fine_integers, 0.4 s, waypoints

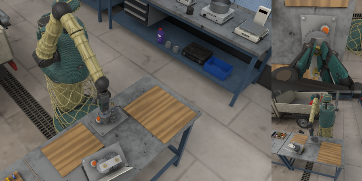R 692 -106 181, 1 1 -100, -98 18 -1, 15. Base. Camera 1598 -658 1455, -51 47 -72, 64 77 5
69202,-10591,18130,-20040,24047,7,1491,0,0,0

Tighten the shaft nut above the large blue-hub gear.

69221,-10613,18110,-20135,23972,13,3007,8,8,7
